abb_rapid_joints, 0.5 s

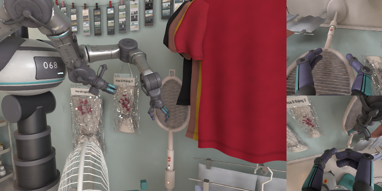R joints 121 -5 56 120 -8 26 40, 228 164 913, 15 85 -51, 99 -17 0, 0, tips 0 0 96, 8 8 72, -8 8 72. L joints 105 45 44 94 80 68 -131, 367 302 793, 7 36 -93, -100 4 -6, 46, tips 0 29 96, 8 -28 97, -8 -28 97. Torso joints 264. Camera 635 -453 1025, -41 90 -17, 91 41 0
T_ROB_R: MoveAbsJ [120.5,-5.1,55.5,119.7,-7.5,26.5,40.0], vmax, fine, tool0;
T_ROB_R: g_MoveTo 0.0;
T_ROB_R: Set_thumb [0.0,-0.2,96.4];
T_ROB_R: Set_index [7.6,7.9,71.7];
T_ROB_R: Set_middle [-7.6,7.9,71.7];
T_ROB_L: MoveAbsJ [105.2,45.5,44.4,94.3,79.9,67.7,-130.7], vmax, fine, tool0;
T_ROB_L: g_MoveTo 45.6;
T_ROB_L: Set_thumb [0.0,29.0,95.7];
T_ROB_L: Set_index [7.6,-27.9,96.9];
T_ROB_L: Set_middle [-7.6,-27.9,96.9];
Set_torso [264.0];

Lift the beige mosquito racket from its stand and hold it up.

T_ROB_R: MoveAbsJ [121.2,-5.2,55.6,119.8,-7.6,26.3,40.7], vmax, fine, tool0;
T_ROB_R: Set_thumb [0.0,-0.4,96.2];
T_ROB_R: Set_index [7.6,7.8,72.1];
T_ROB_R: Set_middle [-7.6,7.8,72.1];
T_ROB_L: MoveAbsJ [105.0,46.1,45.6,94.5,79.5,68.7,-131.0], vmax, fine, tool0;
T_ROB_L: g_MoveTo 45.7;
T_ROB_L: Set_thumb [0.0,28.2,95.9];
T_ROB_L: Set_index [7.6,-28.1,96.9];
T_ROB_L: Set_middle [-7.6,-28.1,96.9];
Set_torso [249.9];
